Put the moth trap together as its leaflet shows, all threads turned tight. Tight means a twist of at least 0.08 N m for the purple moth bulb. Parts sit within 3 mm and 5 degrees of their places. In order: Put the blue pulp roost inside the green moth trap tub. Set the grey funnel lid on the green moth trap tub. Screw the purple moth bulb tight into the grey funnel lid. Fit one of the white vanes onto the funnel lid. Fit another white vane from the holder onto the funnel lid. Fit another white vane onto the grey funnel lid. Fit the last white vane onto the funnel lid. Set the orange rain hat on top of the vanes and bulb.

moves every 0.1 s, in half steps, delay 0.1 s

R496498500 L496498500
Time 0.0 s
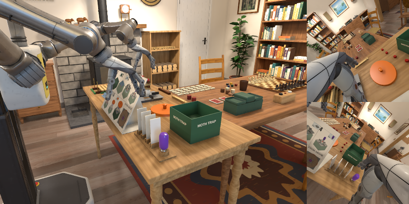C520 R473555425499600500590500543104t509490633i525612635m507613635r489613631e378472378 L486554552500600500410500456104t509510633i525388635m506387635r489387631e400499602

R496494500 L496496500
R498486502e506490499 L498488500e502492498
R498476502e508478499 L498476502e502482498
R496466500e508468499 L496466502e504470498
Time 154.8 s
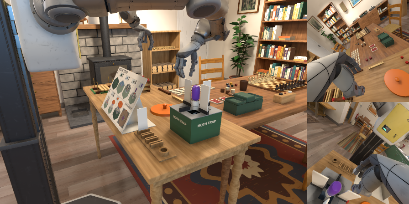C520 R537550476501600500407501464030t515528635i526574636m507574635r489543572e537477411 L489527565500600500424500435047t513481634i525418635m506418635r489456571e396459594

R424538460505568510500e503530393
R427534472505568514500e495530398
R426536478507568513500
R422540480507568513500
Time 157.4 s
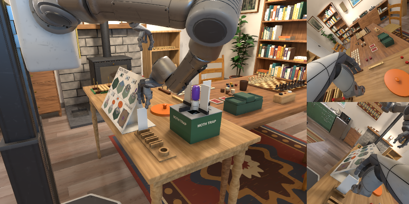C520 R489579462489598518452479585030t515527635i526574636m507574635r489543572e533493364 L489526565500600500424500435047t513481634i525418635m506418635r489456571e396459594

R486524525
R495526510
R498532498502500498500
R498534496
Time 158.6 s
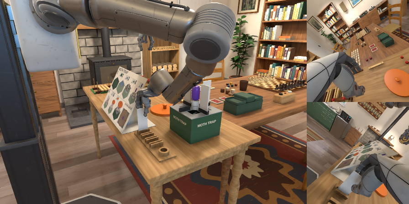C520 R487590467490598519452479585030t515527635i526574636m507574635r489543572e533502370 L489526565500600500424500435047t513481634i525418635m506418635r489456571e396459594

R498498500494500499500m500495500
R498498500494500497500t501506500i500494500m500495500
R496498500494500497500t501505500i500494500m500495500
R496498500492500495500t501505500i500494500m500495500
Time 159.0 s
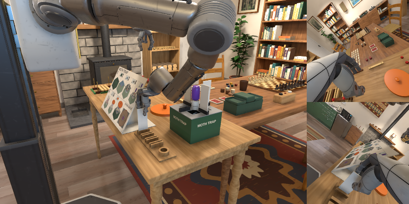C520 R487590467492599515452483586016t516535635i526567636m507568635r489543572e535495376 L489526565500600500424500435047t513481634i525418635m506418635r489456571e396459594

R496498500492500495500t501505500i500494500m500495500
R498496500492500495500t501505500i500494500m500495500
Rt501505500i500494500m500495500
R500498498498498498500t501505500i500494500m500494500
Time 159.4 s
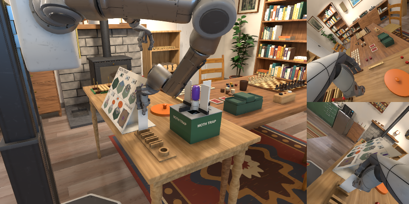C520 R487590467495599509452490587004t517541635i526560636m507562636r489543572e538487387 L489527565500600500424500435047t513481634i525418635m506418635r489456571e396459594

Rt500500499i500498499m500494500
R498500498500500500500t500503499i499496498m500499499
R498500498t501505498i499496498r500500498
Rr500500497
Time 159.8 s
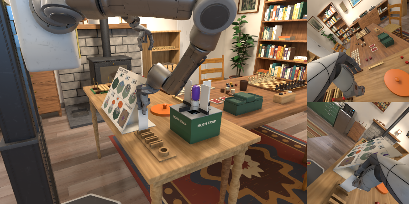C520 R487590467495600509451490587001t517540635i526557636m507558635r489543572e538487387 L489526565500600500424500435047t513481634i525418635m506418635r489456571e396459594

hold
Rr500501498
hold
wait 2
R498498496
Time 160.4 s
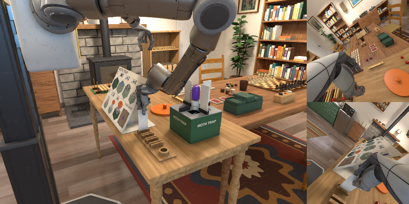C520 R487590467495600509451490587001t517541635i526558636m507559635r489544568e538487387 L489526565500600500424500435047t513481634i525418635m506418635r489456571e396459594

hold
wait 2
R498472498
R500442496
R505408486500502496500
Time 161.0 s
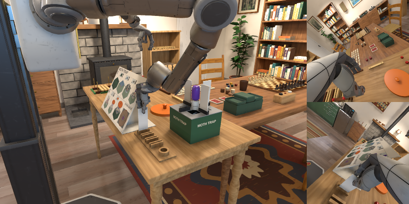C520 R487584466496600509451490587001t517541635i526558636m507560635r489544568e538481387 L489526565500600500424500435047t513481634i525418635m506418635r489456571e396459594

R512388473501502490500
R519376468503502486500
R529378467501504486500
R558394473501504488500
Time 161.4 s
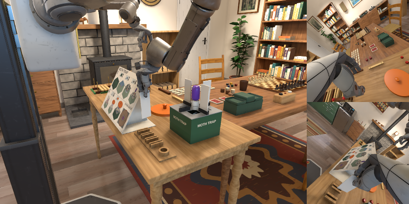C520 R490564462503599510452493587001t517541635i526557636m507560635r489544568e536460384 L489527565500600500424500435047t513481634i525418635m506418635r489456571e396459594

R587416483501502492500e466488382
R616450494500500496500e479542395
R629478503e493564436
R629496511e504560472
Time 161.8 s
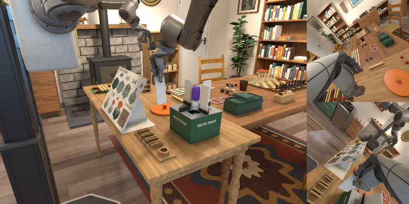C520 R513549460508599510453495588001t517541635i526557636m507560635r489544568e529456361 L489526565500600500424500435047t513481634i525418635m506418635r489456571e396459594

R620502514e509550493
R583512511e511538507
R545520506e511532511
R518516502
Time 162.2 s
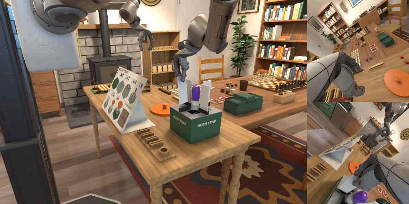C520 R532551462507599510452495588001t517541635i526557636m507560635r489544568e531465360 L489527565500600500424500435047t513481634i525418635m506418635r489456571e396459594

R506506499
hold
R498500498
hold
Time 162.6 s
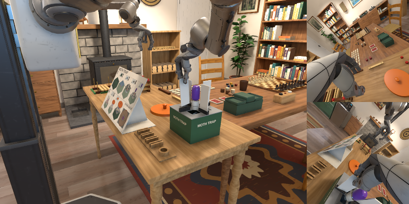C520 R533552462508599510453495588001t517541635i526557636m507560635r489544568e531465361 L489526565500600500424500435047t513481634i525418635m506418635r489456571e396459594

hold
R496502500502508498500
R494504502502514496500
R492506503504516496500
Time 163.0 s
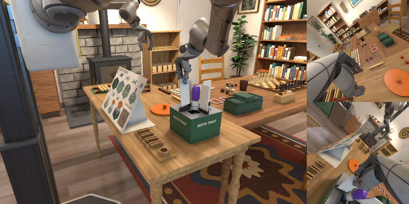C520 R533553463509599510456495590001t517541635i526557636m507560635r489544568e531465361 L489526565500600500424500435047t513481634i525418635m506418635r489456571e396459594

R492506505504516496500
R494510502
R496512500
R498514498
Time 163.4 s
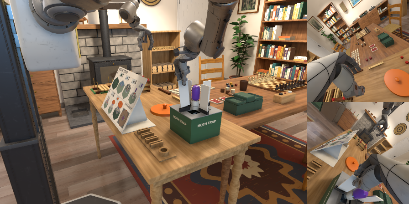C520 R532555464512599511464494593001t517541635i526557636m507560635r489544568e531464362 L489526565500600500424500435047t513481634i525418635m506418635r489456571e396459594

R498512498
R494506497
R492502495
hold
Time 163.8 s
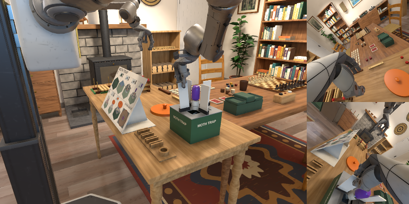C520 R532557463512599511463494593001t517541635i526557636m507560635r489544568e532465362 L489526565500600500424500435047t513481634i525418635m506418635r489456571e396459594

R498502498498500502500
R504504504497500506500
R510508505495500510500
R514508505495500510500
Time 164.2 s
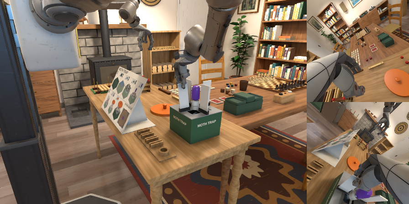C520 R532558464508599509464495593001t517541635i526557636m507560635r489544568e532467363 L489526565500600500424500435047t513481634i525418635m506418635r489456571e396459594

R514508505495498510500
R510506505495486508500
R506502503496476504500
R502502500498480502500
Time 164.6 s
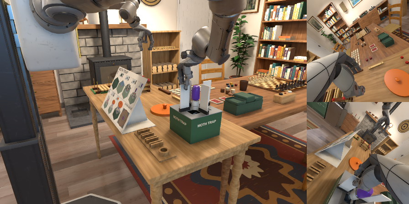C520 R535560465502600506458496591001t517541635i526557636m507560635r489544568e533470365 L489526565500600500424500435047t513481634i525418635m506418635r489456571e396459594

R500504498
hold
hold
Rt500499500i500501500m500501500r500500499
hold
